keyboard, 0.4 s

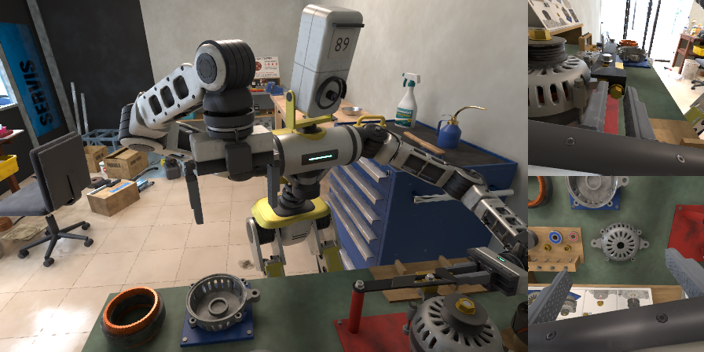R -50 235 391, 0 100 0, 94 0 34, 110. L 398 471 473, -99 2 -12, -12 15 98, 20. Base. Camera 594, -1 42 91, 100 3 0

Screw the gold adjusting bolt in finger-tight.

L> r1 k21 l2 x20
